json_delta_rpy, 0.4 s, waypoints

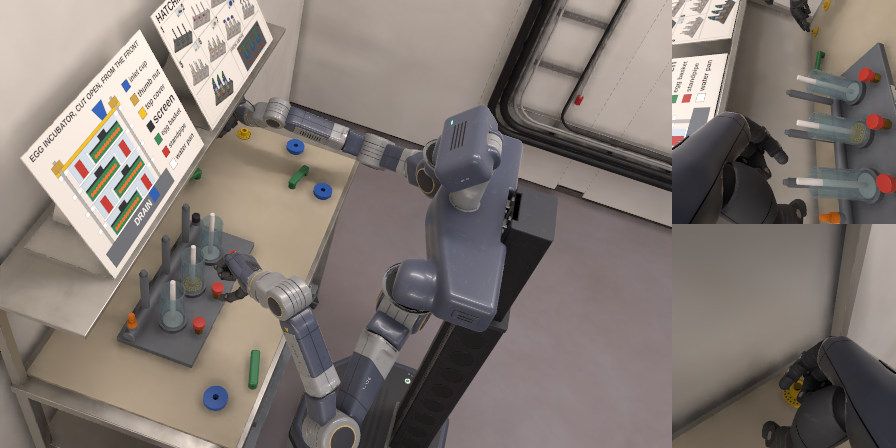R 743 -349 936, 53 37 -76, 60 -80 3, 22, tips 15 21 124, 15 73 126, 6 44 74, -10 40 66, -21 39 59. L 461 272 1113, 57 11 -81, -44 88 -18, 25, tips 14 -19 124, 15 -75 126, 7 -44 74, -10 -40 66, -21 -39 60. Base. Camera 185 1097 2344, 6 -66 -75, -94 -28 17

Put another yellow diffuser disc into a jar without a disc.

{"right": {"position": {"x": 18.1, "y": -55.7, "z": -19.6}, "rotation": {"roll": 0.3, "pitch": 0.9, "yaw": -7.4}, "thumb": {"thumb_x": 0.1, "thumb_y": 0.0, "thumb_z": 0.0}, "index": {"index_x": -0.2, "index_y": -0.1, "index_z": 0.0}, "middle": {"middle_x": 0.0, "middle_y": 0.1, "middle_z": 0.2}, "ring": {"ring_x": 0.2, "ring_y": -0.1, "ring_z": 0.0}, "little": {"little_x": 0.3, "little_y": 0.0, "little_z": 0.0}}, "left": {"position": {"x": 0.1, "y": -0.1, "z": 0.0}, "grip": 0.25, "thumb": {"thumb_x": 0.1, "thumb_y": -0.1, "thumb_z": 0.0}, "index": {"index_x": 0.0, "index_y": 0.1, "index_z": 0.0}, "middle": {"middle_x": 0.0, "middle_y": -0.1, "middle_z": -0.3}, "little": {"little_x": 0.3, "little_y": 0.0, "little_z": 0.2}}}
